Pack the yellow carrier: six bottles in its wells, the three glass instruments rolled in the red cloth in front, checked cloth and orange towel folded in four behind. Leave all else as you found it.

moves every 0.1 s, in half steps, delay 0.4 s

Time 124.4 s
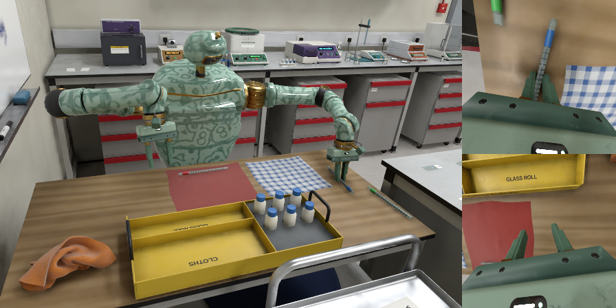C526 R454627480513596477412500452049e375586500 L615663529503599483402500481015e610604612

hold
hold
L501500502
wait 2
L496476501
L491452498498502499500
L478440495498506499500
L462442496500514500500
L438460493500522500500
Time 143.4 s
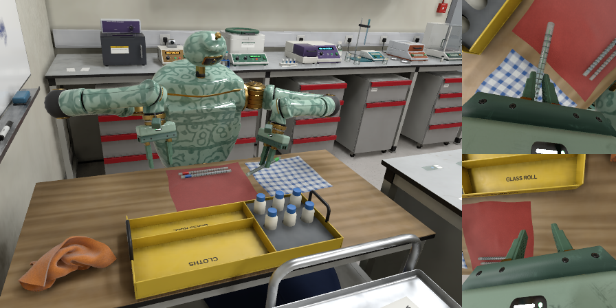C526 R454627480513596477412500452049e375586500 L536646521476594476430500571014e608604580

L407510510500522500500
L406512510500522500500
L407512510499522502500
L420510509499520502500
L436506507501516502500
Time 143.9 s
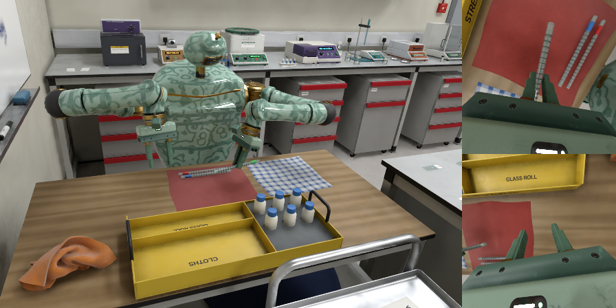C526 R454627480513596477412500452049e375587500 L511648523470594483450500587014e598605558

L454504506500512500500
L468502504500508500500
L484500502
L494500502499502502500
hold
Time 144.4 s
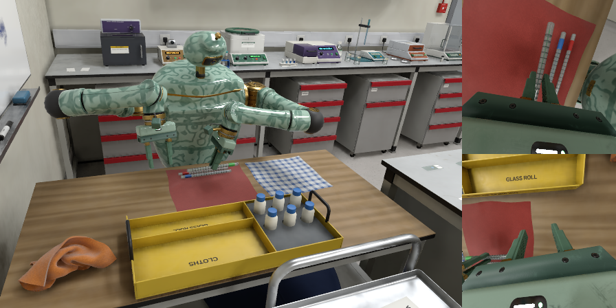C526 R454627480513596477412500452049e375586500 L490651525468594489466500594014e582607540

hold
L501514502
L501530502501500498500
L501540504
L501536504
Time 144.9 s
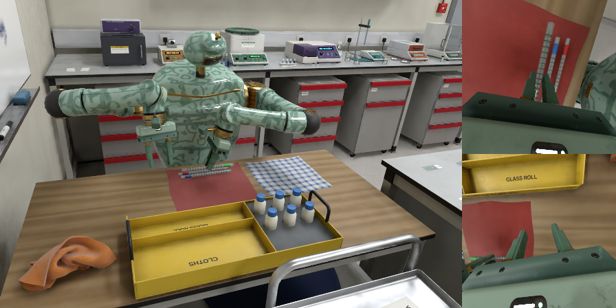C526 R454627480513596477412500452049e375587500 L487652525467594489469500595014e578607538

L503522503
hold
L501500502
hold
hold
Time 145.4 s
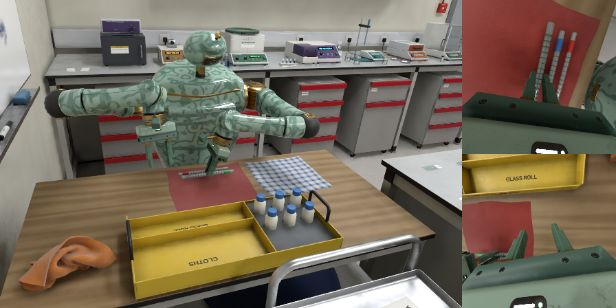C526 R454627480513596477412500452049e375587500 L488659526468594490469500595014e578611538

L501502502
L500504500
L498504501
L499504502
L501506502
L501506502
L500506500
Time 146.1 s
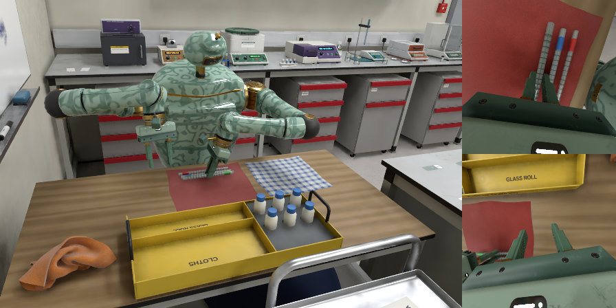C526 R454627480513596477412500452049e375587500 L488660526468594490469500595014e578612538

L498504501
L501504502
L501506502
L501500502
L500498500
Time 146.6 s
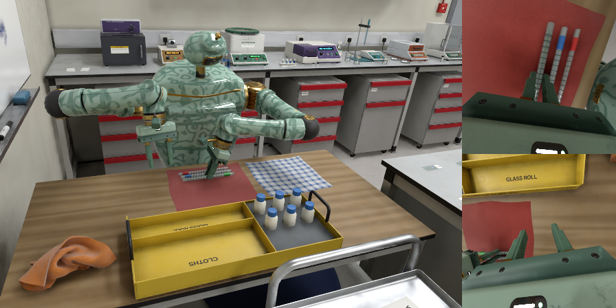C526 R454627480513596477412500452049e375587500 L488662526468594490469500595014e578613538

hold
hold
hold
hold
L500500500500500500505
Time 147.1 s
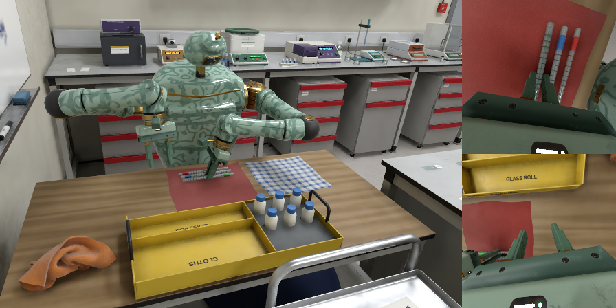C526 R454627480513596477412500452049e375587500 L488662526468594490469500595014e578613538

hold
hold
hold
R503502505 L501476502
R506504509502502501500 L501452502500498500500
R509508512 L504438499500492500500
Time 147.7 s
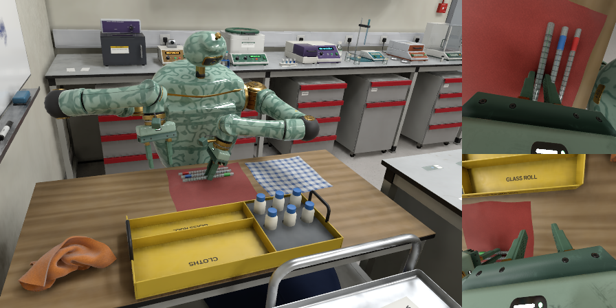C526 R454627480513596477412500452049e375587500 L488662526468594490469500595019e578614538

R510512516502504501500 L510440497502486499503
R513512517502504501500 L520460497503476497500
R513510517502504501500 L526484495505470497503
R512510515504504501500 L528494495505466497500
R512512515504504501500 L529496492505466497500
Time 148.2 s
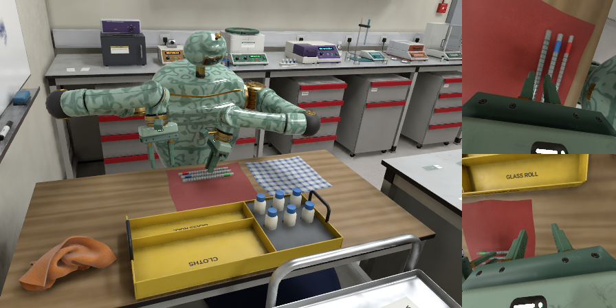C526 R456629482512597478412500453049e377587499 L488653526468594488465500594019e578609538

R512512515 L530496494505466497500
R512512515502504501500 L530496494505466497504
R512510515502504501500 L528496495505466497500
R512510515505504503500 L528496495505466497500
R513510517 L528496495505466497500
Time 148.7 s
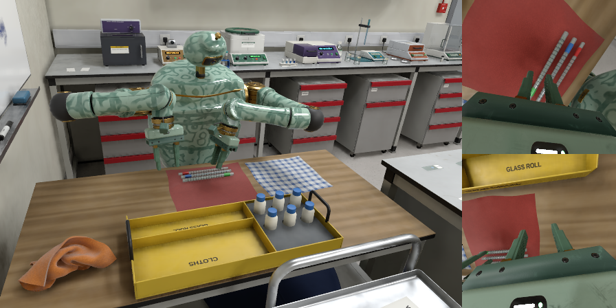C526 R459632486510598481410501457049e381587496 L495649524474595485440497580024e581605540

R513512517502502501500 L530496496505466497504
R510512516502504501500 L530496496505466497500
R512512515504504501497 L528496497505468497500
R512510515504504501500 L528496495505468497500
R512510515504504501500 L530494494505466497505
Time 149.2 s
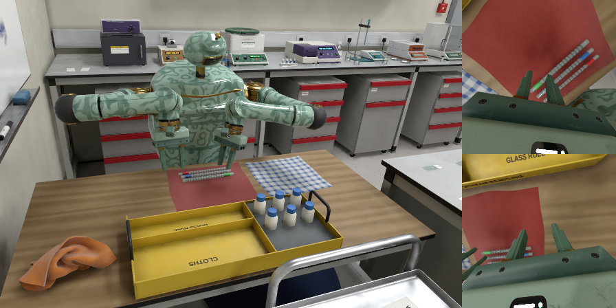C526 R463635490508598483409500459049e385588494 L503648522482597483418495557032e584603542

R513510517502504501500 L530494496507466496500
R512512515502502501500 L528496497507466496500
R512512515502502501500 L528496497505466497500
R512512515504504501500 L528496497505466497504
R513510517504504501500 L528496497505466497500
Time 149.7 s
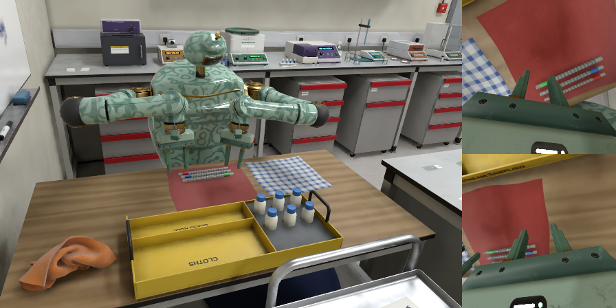C526 R466639494506599486407501463046e390589492 L511647521490598483404495529037e587602545

R512510515502504501500 L528496497505466497500
R510510516502504501500 L528496497505466497500
R510510516502504501500 L528496497505468497503
R510510514502502501500 L524496498505472497500
R509508510502502501500 L520496499504476499500
